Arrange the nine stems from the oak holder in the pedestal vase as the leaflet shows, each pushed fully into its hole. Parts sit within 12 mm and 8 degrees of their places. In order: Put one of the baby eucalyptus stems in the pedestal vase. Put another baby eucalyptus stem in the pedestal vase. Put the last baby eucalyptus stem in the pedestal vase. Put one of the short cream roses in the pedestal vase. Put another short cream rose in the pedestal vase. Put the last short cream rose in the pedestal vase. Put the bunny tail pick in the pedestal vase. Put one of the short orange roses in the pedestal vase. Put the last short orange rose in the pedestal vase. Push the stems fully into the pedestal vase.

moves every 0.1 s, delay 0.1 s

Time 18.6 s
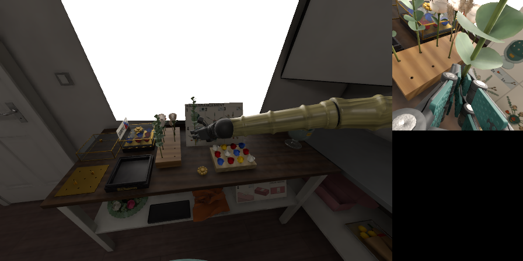C533 R502605402447556564576497565004e632532316

R550483515497508497500e510470471
R550484515496509497500e509472471
R550484515496509497500e506474473
R551484515497508497500
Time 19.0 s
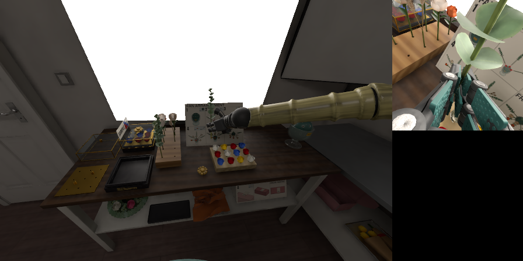C533 R525597408457561567583498555004e638519303

R551484515497508497500
R551485515497509497500e506484478
R550485514497509497500e508491481
R551486514496509498500e509495483
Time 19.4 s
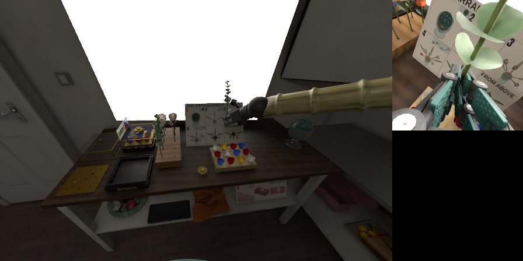C533 R548591414468565569589497545004e641511292

R551485515496509498500e509498485
R551486514497509497500e509500487
R551486514497510497500e508500488
R551486514497510497500
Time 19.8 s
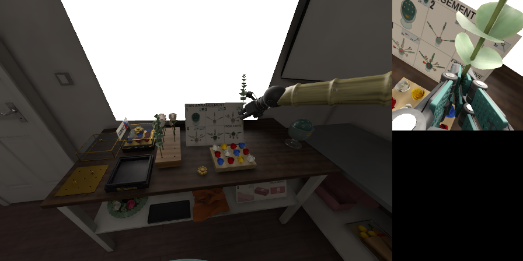C533 R571584420479570569594497533004e645510284

R551487513497510497500
R552488513497511497500
R553490512498512497500
R553491512499512497500
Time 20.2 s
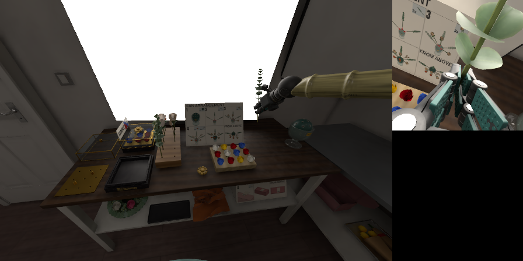C533 R594579425492574567598495518004e648511280

R553492511499512498500
R554495510500513498500
R554497510501513497500
R554497511501513497500
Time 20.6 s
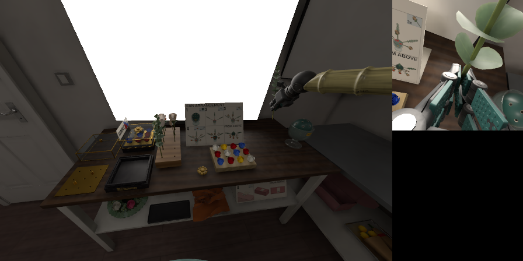C533 R618576429506574567600492499004e650511278

R553498512502513498500
R553498512502512498500
R554498512502511498500
R554498513502511498500
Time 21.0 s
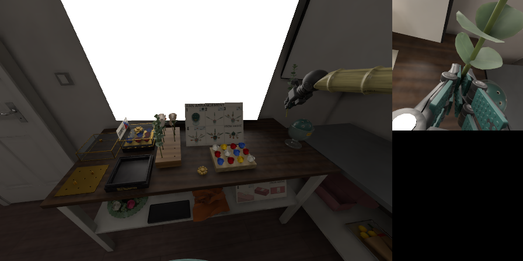C533 R642575434520573566598490482004e651513279

R553500514502511498500
R551501515501510498500e495506514
R548502515501508498500
R542504514501507498500
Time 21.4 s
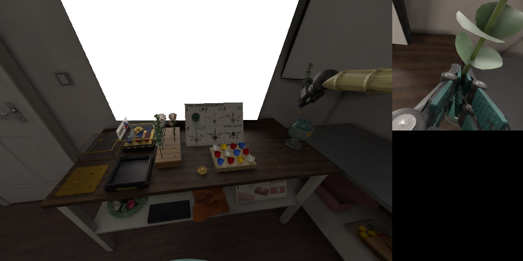C533 R666575440530572563594489467004e650516283

R531507511501505498500
R519509508501503498500
R508505505501502499500
R501501502
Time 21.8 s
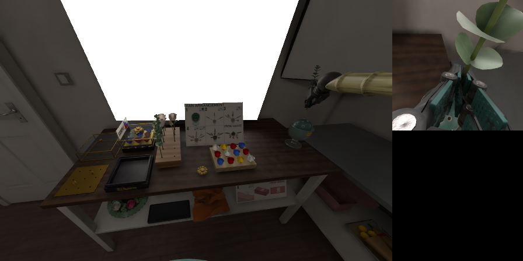C533 R678579443536571561591488461004e649520289

hold
hold
hold
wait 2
R499498500
